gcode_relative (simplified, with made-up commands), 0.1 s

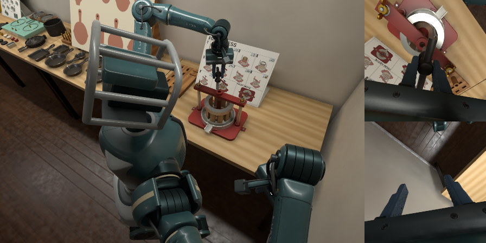R 288 -299 357, 1 1 -100, 0 100 1, 69. L 401 279 297, 0 1 -100, -94 33 0, 25. Base. Camera 78 -414 896, 12 63 -77, 96 -28 -8

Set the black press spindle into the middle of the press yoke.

T2 G91 G1 X1.3 Y-1.4 Z-0.8 A0.0 B0.0 C0.0 S0.0
